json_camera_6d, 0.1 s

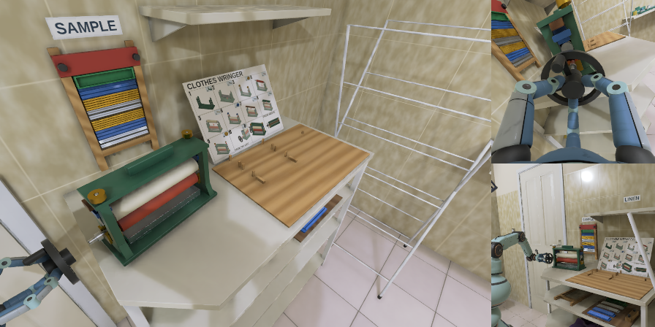R -386 207 456, 61 -47 64, 46 87 19, 29, tips 0 -22 146, 19 11 146, -19 11 146. Base. Camera 524, 3 -80 -60
{"arm": {"position": [-0.386, 0.207, 0.456], "rotation": [0.641, -0.181, -0.745, 0.464, 0.866, 0.189], "gripper": 0.029, "thumb": [0.000, -0.022, 0.146], "index": [0.019, 0.011, 0.146], "middle": [-0.019, 0.011, 0.146]}, "base": [0.000, 0.000, 0.000]}

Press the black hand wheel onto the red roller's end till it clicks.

{"arm": {"position": [-0.382, 0.205, 0.459], "rotation": [0.639, -0.179, -0.748, 0.462, 0.867, 0.187], "gripper": 0.014, "thumb": [0.000, 0.005, 0.130], "index": [-0.015, -0.010, 0.120], "middle": [0.014, -0.010, 0.121]}, "base": [0.000, 0.000, 0.000]}
